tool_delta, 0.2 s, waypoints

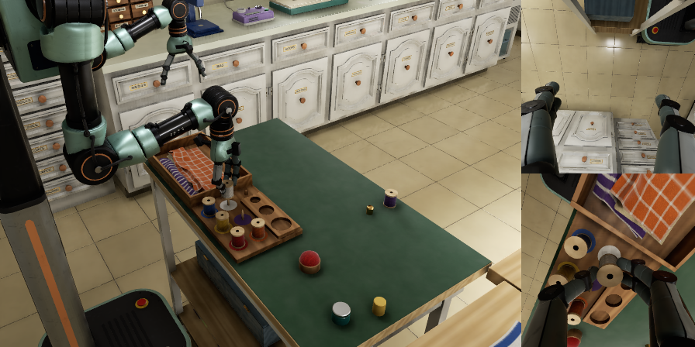R -108 740 1052, 0 100 0, 39 0 92, 24, tips 0 -20 146, 12 19 147, -12 22 147. L -285 665 1606, 0 100 0, -84 0 -54, 126, tips 0 75 145, 12 -74 147, -12 -74 146. Base. Camera 827, -1 56 83, 100 2 0

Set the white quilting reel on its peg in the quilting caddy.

R500501506500500500485t500512496i500492498m500490497 Lt500500500i500500500m500500500 B500500500
